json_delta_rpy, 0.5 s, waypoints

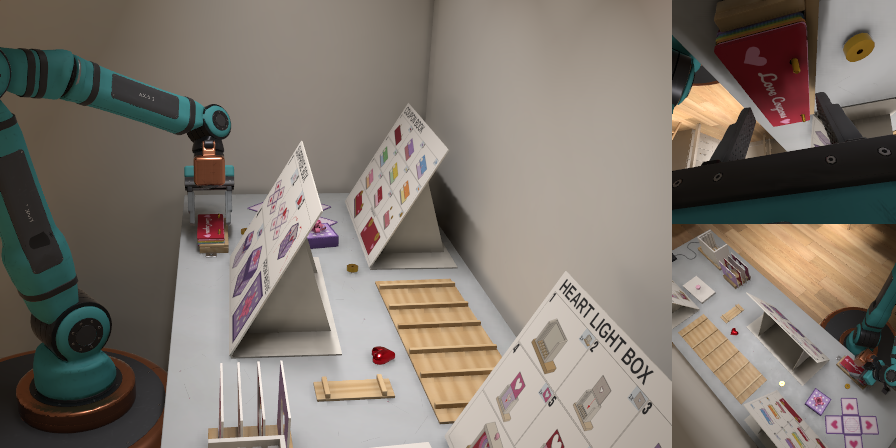R 379 3 49, -13 -54 -83, 97 -23 0, 69. Base. Camera -43 -1736 727, 36 86 -36, 93 -37 3

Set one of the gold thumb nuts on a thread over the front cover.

{"arm": {"position": {"x": 15.9, "y": 0.1, "z": 29.8}, "rotation": {"roll": 2.9, "pitch": -0.7, "yaw": 16.3}, "grip": 0.57}, "base": {"forward": 0.0, "left": 0.2, "turn_left": 0.0}}
